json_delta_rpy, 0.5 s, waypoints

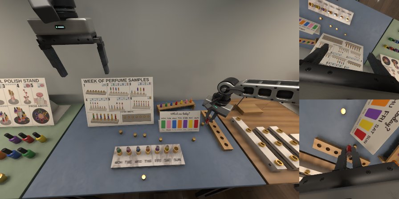R 418 -391 116, 0 -1 -100, 83 55 0, 15. L 431 131 423, 0 0 -100, 0 100 0, 110. Base. Camera 124 -14 547, 76 -12 -64, -16 -99 0

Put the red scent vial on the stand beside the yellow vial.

{"right": {"position": {"x": -80.2, "y": 169.8, "z": 13.8}, "rotation": {"roll": 0.2, "pitch": 0.3, "yaw": 0.0}, "grip": 0.00}, "left": {"position": {"x": 0.1, "y": 0.1, "z": -0.1}}, "base": {"forward": -0.1, "left": 0.0, "turn_left": 0.0}}
